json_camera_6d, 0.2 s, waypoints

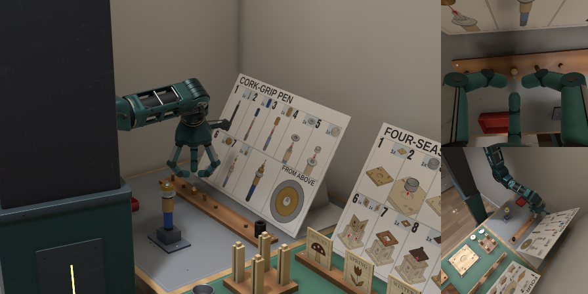R -66 71 1730, 0 93 37, 2 37 -93, 24, tips 0 -20 137, 18 10 136, -18 10 136. Base. Camera 1584, 0 -93 -38
{"arm": {"position": [-0.066, 0.071, 1.730], "rotation": [1.000, -0.007, 0.020, 0.021, 0.375, -0.927], "gripper": 0.024, "thumb": [0.000, -0.020, 0.137], "index": [0.018, 0.010, 0.136], "middle": [-0.018, 0.010, 0.136]}, "base": [0.000, 0.000, 0.000]}

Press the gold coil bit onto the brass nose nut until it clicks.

{"arm": {"position": [-0.066, 0.078, 1.733], "rotation": [1.000, -0.007, 0.026, 0.027, 0.377, -0.926], "gripper": 0.025, "thumb": [0.000, -0.020, 0.137], "index": [0.018, 0.011, 0.137], "middle": [-0.018, 0.010, 0.136]}, "base": [0.000, 0.000, 0.001]}
